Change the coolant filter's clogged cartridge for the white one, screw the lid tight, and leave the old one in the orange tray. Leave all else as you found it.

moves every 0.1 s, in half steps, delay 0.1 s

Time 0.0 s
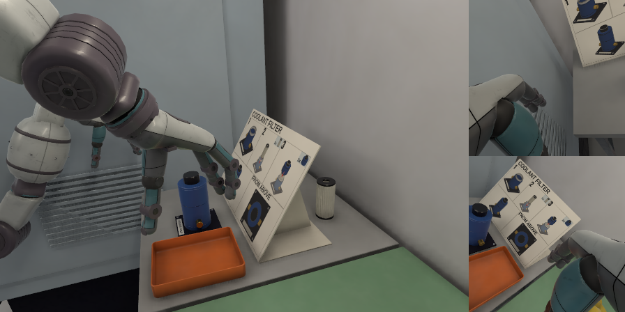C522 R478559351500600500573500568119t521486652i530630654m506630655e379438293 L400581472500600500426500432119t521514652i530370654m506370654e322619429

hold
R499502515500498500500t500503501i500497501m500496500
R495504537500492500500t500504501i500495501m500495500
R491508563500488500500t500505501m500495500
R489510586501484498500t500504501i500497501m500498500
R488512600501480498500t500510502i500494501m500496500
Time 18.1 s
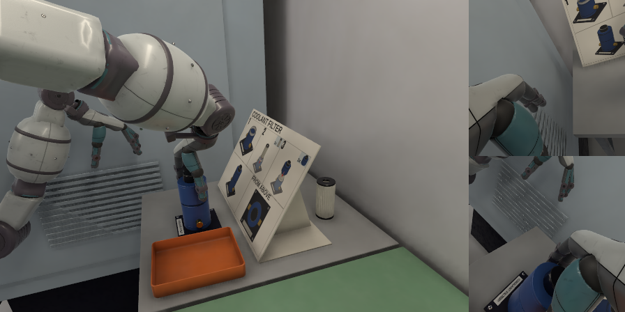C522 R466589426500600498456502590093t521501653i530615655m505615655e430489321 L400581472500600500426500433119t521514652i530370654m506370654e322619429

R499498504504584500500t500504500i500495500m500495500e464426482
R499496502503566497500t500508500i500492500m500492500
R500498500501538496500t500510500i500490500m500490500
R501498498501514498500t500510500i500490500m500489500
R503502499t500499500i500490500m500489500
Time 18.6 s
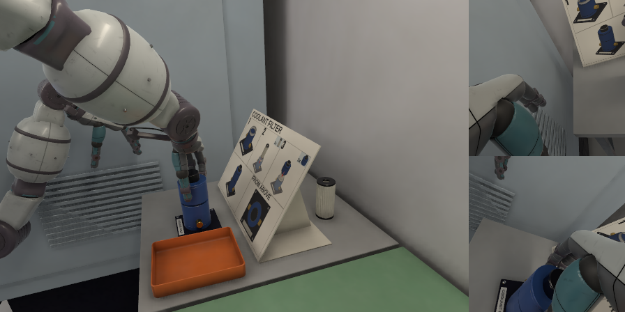C522 R465589427500600499513501599076t521509653i530605655m505605655e422471318 L400581472500600500426500433119t521514652i530370654m506370654e322619429

Rt501501500i500499500m500501499
R501500498500494500500t501509500i500496500m501501499
R499500497500472500500t500518499i500493499m501499499
R501502498500448500500t500517499i500491499m500496499
R503502497500426500500t500519499i500488499m500493499
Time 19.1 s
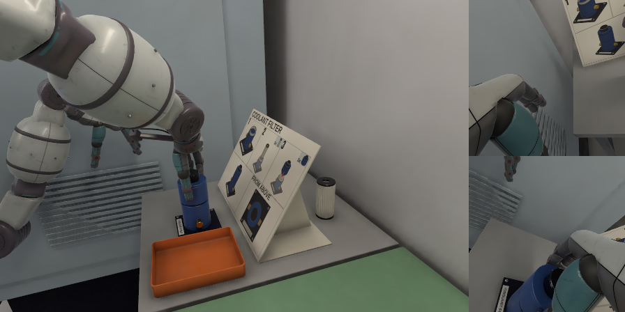C522 R465589427500600500499500600072t521511653i530603655m506603654e423475316 L400581472500600500426500433119t521514652i530370654m506370654e322619429

R503502497500410500500i499487499m500492499
R503500499499400502500
R503500499497396501500
R504502500497394501500i500486499e531524604
R504500500497392501500
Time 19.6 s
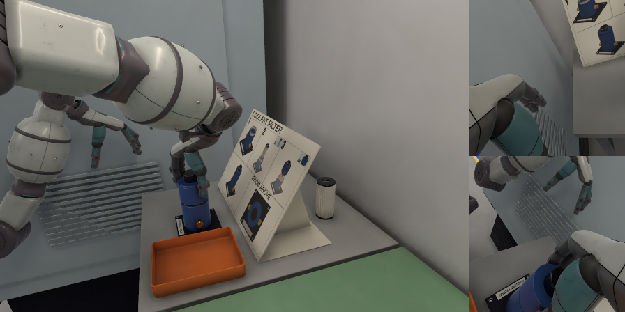C522 R465589426501600501422500563071t522512654i530604654m505603654e432492324 L400581472500600500426500432119t521514652i530370654m506370654e322619429

R504500500498392499500
R504500501496392499500e510504604
R504500501496394499500
R504500501496394499500
R504500501494392498500
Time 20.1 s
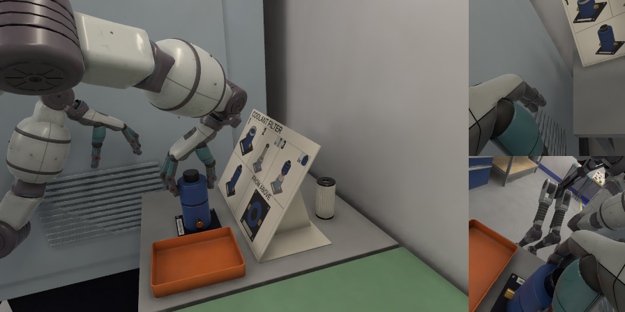C522 R466589426499600502405500468071t521512653i530603654m505603654e436495350 L400581472500600500426500433119t521514652i530370654m506370654e322619429

R503500503495392496500e492480550
R503500503497392497500
R503500503499392497500
R501500503499394497500e491470495
R501500503499394497500
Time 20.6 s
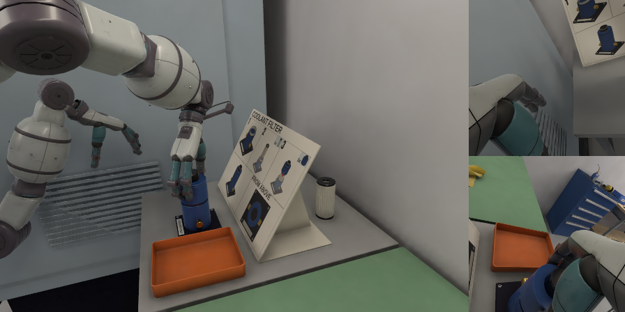C522 R466589426499600501477500403071t520512653i530603654m505603654e434489360 L400581472500600500426500433119t521514652i530370654m506370654e322619429

R501500503499394497500
R501500503501394498500e491472443
R501500503501394498500
R499500502501394498500
R499500502503396499500e491498400
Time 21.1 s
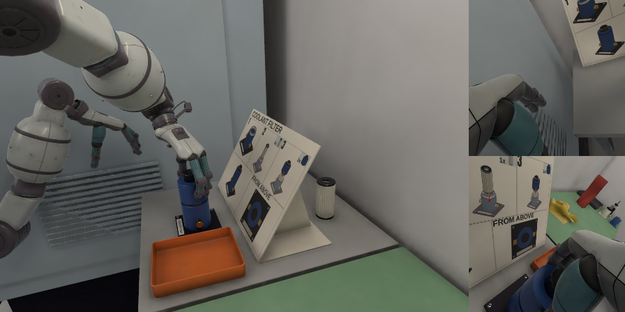C522 R466589427499600499570500429071t520511653i530602654m505602654e431482349 L400581472500600500426500433119t521514652i530370654m506370654e322619429

R499500502503396499500
R500500500503394499500
R498500499503394499500t503519498i500488499e483536376
R498500499502398501500
R501500498504402501500i499489499m501494499e476524405
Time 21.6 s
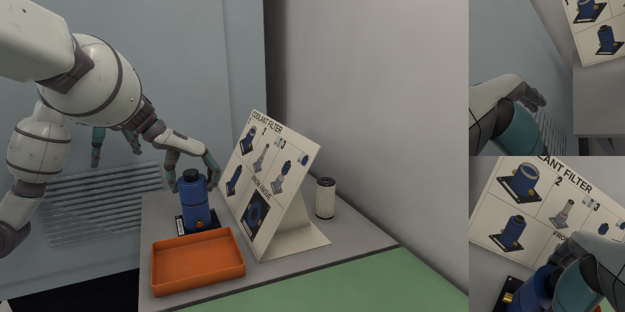C522 R466589427500600498598500521071t521511653i530602654m506602654e428484320 L400581472500600500426500433119t521514652i530370654m506370654e322619429

R501500498504412501500t500509500i500495500m500497500e475500435
R501500498504428501500t499500500i500500501m500501500
R500500500504452501500t498499500i500501500
Rm500501500
Rt499500500m500501500
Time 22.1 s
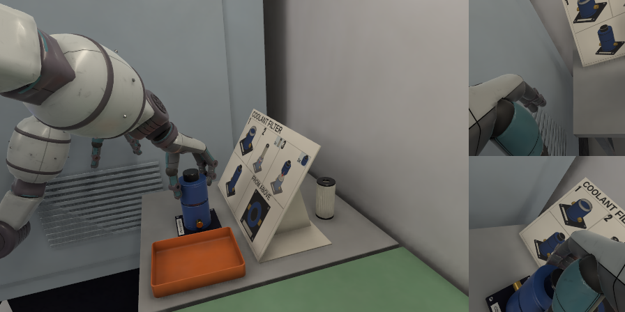C522 R465588427501600500565500576074t521509653i530604655m505603654e423486305 L400581472500600500426500433119t521514652i530370654m506370654e322619429

Rt499499500i500501500m500502500
Rt499495500i500506500m500506500
Rt500491500i500511500m500509500
Rm500509500
R501500498499520502500t501497500
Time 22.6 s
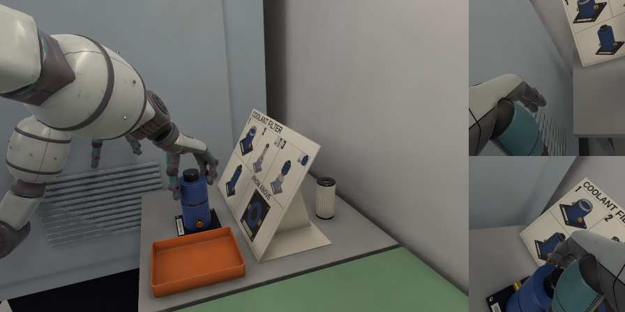C522 R466588427500600500565500576089t520502653i530612655m505611654e423486305 L400581472500600500426500433119t521514652i530370654m506370654e322619429

R500500500499548502500
R501500503500572500500t501501500e518514532
R501500503498588499500e524510550
R502502501498600499500
R503500503499604497500
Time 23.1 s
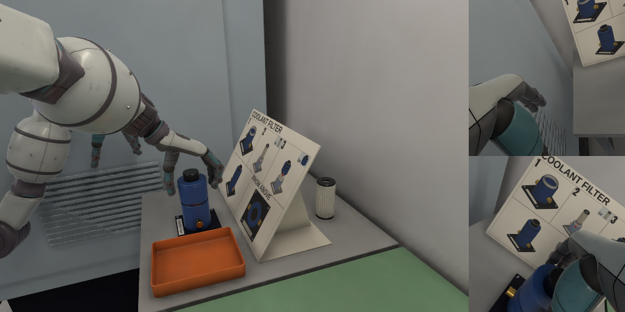C522 R466588427499600501596501527093t521501653i530615655m505615654e426487311 L400581472500600500426500432119t521514652i530370654m506370654e322619429

R501500503499606497500
R500500500496608499500e517480624
R502500501496608500500
R502502501497606501500
R502502501497606501500e510514593
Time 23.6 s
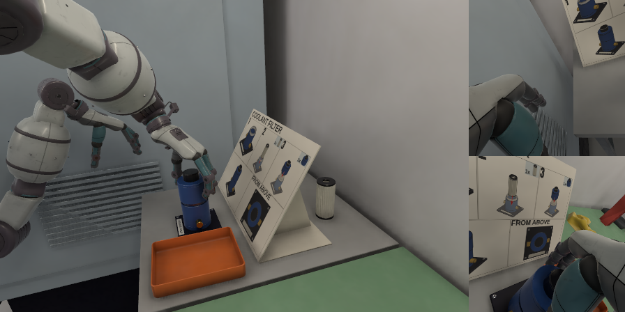C522 R466588427500600502575501434093t521501653i530615655m505615654e431481341 L400581472500600500426500433119t521514652i530370654m506370654e322619429

R501500498495608502500
R499500497497608503500
R500500500497606501500e508532546
R501500498499606502500
R501502498499606504500
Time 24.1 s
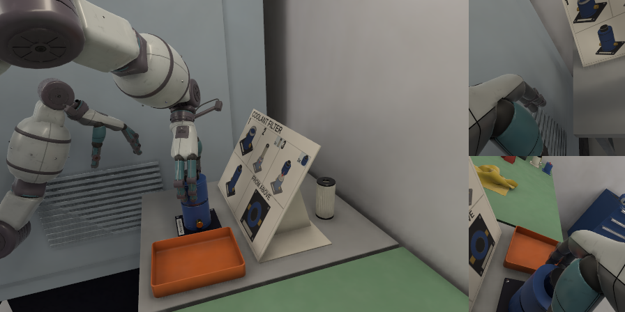C522 R466588427501600501484501401093t521501653i530615655m505615654e433486359 L400581472500600500426500433119t521514652i530370654m506370654e322619429

R499500497499606502500
R499500497501608503500e511530476
R499500497501608503500
R500502496501606503500
R501500498504606501500e504514422
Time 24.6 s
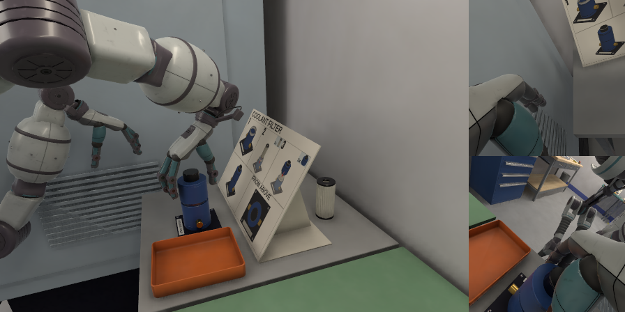C522 R466589426501600499408501460093t521501653i530615655m505615654e435493356 L400581472500600500426500433119t521514652i530370654m506370654e322619429

R501500498504608501500
R499500497504608501500
R499500497504608501500
R498498499504608501500
R498498499504608501500
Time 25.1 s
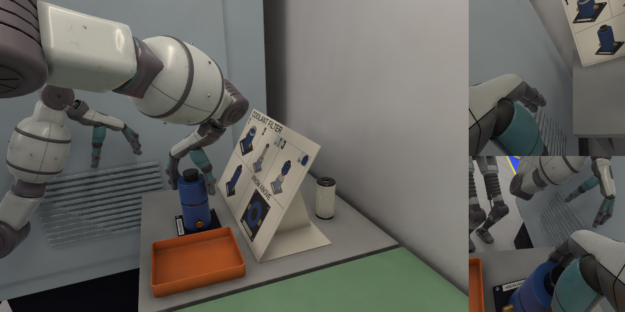C522 R466589426501600498417502556093t521501653i530615655m505615654e434493333 L400581472500600500426500433119t521514652i530370654m506370654e322619429

R497498501506606500500
R499498502505602498500
R499498502504592500500t500504500i500496500m500496500
R497496503504578500500t500507500i500493500m500493500
R499498502503554499500t500510500i500490500m500490500
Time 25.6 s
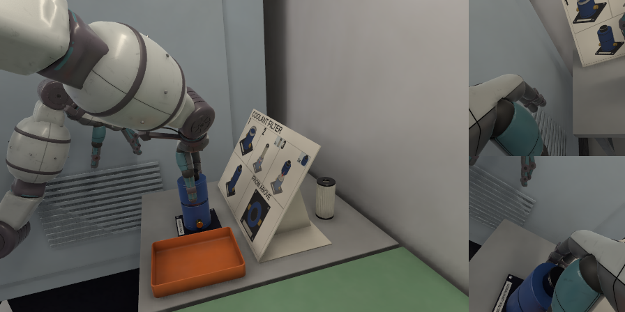C522 R466589426499600499495501600089t522503653i530613655m505613654e425481315 L400581472500600500426500433119t521514652i530370654m506370654e322619429

R500498500501524496500t500511500i500490500m500490500
R501502498501506498500t500511500i500489500m500489500
Rt500501500i499500500m500501500
Rt501506500i500496500m500501500
R500500500500486500500t501514500i499492500m500498500
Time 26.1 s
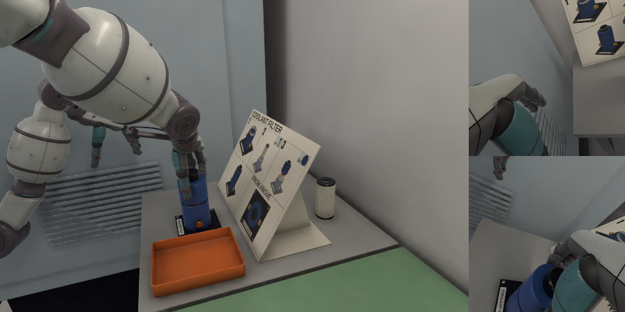C522 R465588426500600500513500599074t521510653i530604655m505604655e421470318 L400581472500600500426500433119t521514652i530370654m506370654e322619429

R500502500500460500500t501517499i500488499m501495499
R503502499500434500500
R503502497500416500500t500519498i500487499m500494499
R503502497499404502500
R503502499499398502500i499486499m500493499
